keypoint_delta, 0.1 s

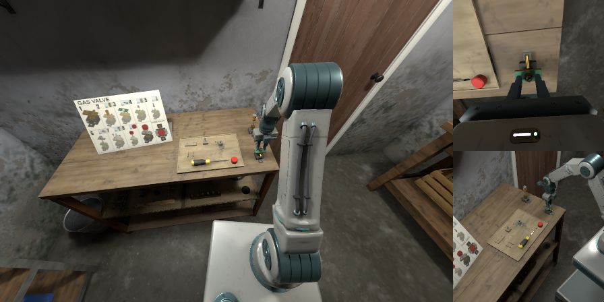R 187 609 538, 0 100 0, 99 0 13, 28. Camera 691, 0 77 64, 100 0 0

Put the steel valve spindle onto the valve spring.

R497495501
